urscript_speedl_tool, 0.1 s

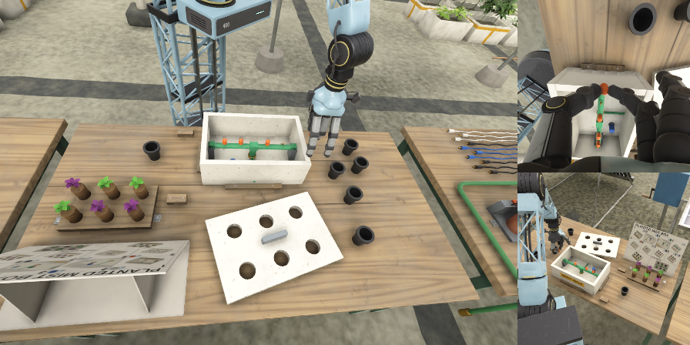R 254 550 594, -3 100 2, 9 2 -100, 8, tips 0 -15 174, 30 95 177, 0 16 177, -30 95 177. Camera 716, 10 81 58, 99 -12 0

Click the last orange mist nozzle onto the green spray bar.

speedl(in_tool([-0.075, 0.013, -0.010, -0.03, -0.05, 1.40]), a=5)
rq_move(255)
set_thumb([0.000, 0.000, 0.000])
set_index([0.000, 0.000, 0.000])
set_middle([0.000, 0.000, 0.000])
set_ring([0.000, 0.000, 0.000])
